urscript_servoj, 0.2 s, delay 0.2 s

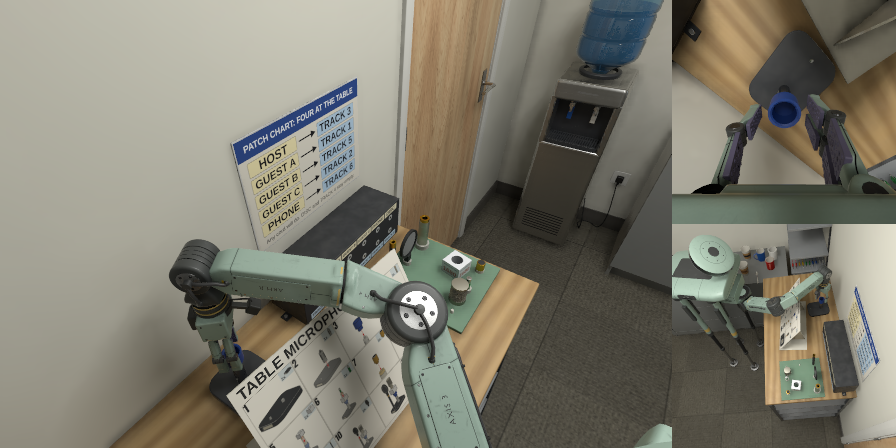R joints 34 118 -87 77 -63 98 167, 776 89 133, 0 0 -100, -86 51 0, 57. Torso joints 602. Base. Camera 266 166 828, 62 -45 -64, -62 -78 -6
servoj([0.5865, 2.0610, -1.5259, 1.3494, -1.0962, 1.7122, 2.9168])
rq_move(134)
set_torso([0.602])
set_base([0.000, 0.000, 0.0000])

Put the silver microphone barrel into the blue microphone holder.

servoj([0.5847, 2.0949, -1.5129, 1.3049, -1.0881, 1.7580, 2.8695])
set_base([0.000, 0.000, 0.0003])
